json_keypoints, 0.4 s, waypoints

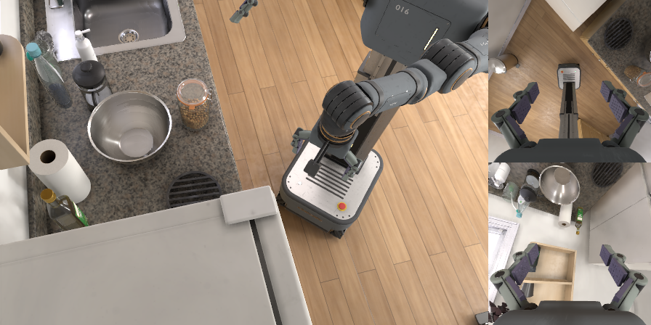R 412 -411 1488, 61 -33 -72, 39 92 -9, 106. L 607 -26 1410, 0 0 -100, 0 -100 0, 106. Camera 1063 14 2269, -39 -19 -90, -52 85 4
{"right": {"points": [338.6, -370.9, 1574.9, 387.4, -468.4, 1494.3, 436.3, -352.9, 1482.6]}, "left": {"points": [607.6, -25.9, 1530.1, 607.1, -88.6, 1409.9, 607.1, 37.4, 1410.3]}}

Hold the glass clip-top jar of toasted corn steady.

{"right": {"points": [387.3, -419.8, 1536.9, 409.7, -483.8, 1419.6, 468.1, -373.8, 1438.3]}, "left": {"points": [608.2, -26.2, 1530.0, 607.7, -88.9, 1409.8, 607.6, 37.1, 1410.1]}}
